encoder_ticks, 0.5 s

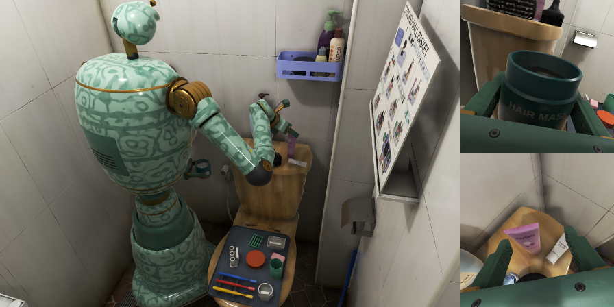R joints 2 49 -5 129 42 -98 -98, 455 -404 470, 63 -31 -71, -39 -92 5, 68. L joints -7 -2 -17 60 137 -65 52, 287 -42 238, 46 -89 0, -89 -46 -1, 76. Torso joints 325. Base. Camera -608 -885 1228, 64 49 -60, 56 -83 -7
2067,2602,1990,3519,2530,934,929,68,1965,2020,1852,2736,3611,1304,2645,76,325,0,0,2048

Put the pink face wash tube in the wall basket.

2089,2589,1968,3505,2582,931,926,68,1965,2020,1852,2736,3612,1303,2645,66,325,0,0,2048
